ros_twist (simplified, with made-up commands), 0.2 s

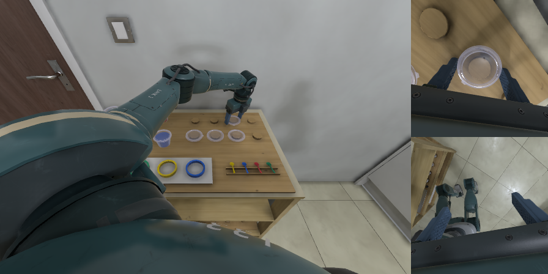R 281 -265 337, 0 0 -100, 0 -100 0, 110. L 609 383 28, 2 17 -99, 98 -20 -1, 76. Base. Head 45 43. Camera 88 59 463, 52 52 -68, 71 -71 0

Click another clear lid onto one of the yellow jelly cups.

right_twist: {linear: {x: 0.000, y: 0.000, z: 0.000}, angular: {x: 0.00, y: 0.00, z: 0.00}}
right_gripper: {position: 0.110}
left_twist: {linear: {x: -0.004, y: 0.004, z: 0.025}, angular: {x: 0.00, y: 0.00, z: 0.00}}
left_gripper: {position: 0.073}
cmd_vel: {linear: {x: 0.000, y: 0.000}, angular: {z: 0.00}}
head: {pan: 0.00, tilt: 0.00}
